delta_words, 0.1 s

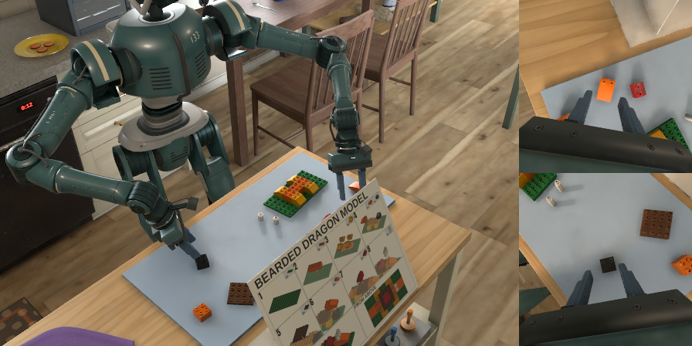R -212 1010 998, 42 90 13, 29 0 -96, 47. L 214 1020 1191, 8 90 -42, -98 -1 -21, 47. Base. Camera 1088, -3 62 79, 100 4 0

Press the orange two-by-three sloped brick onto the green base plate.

R down 11 near 4 ccw 1 L right 0 tipaway 0 B500500500
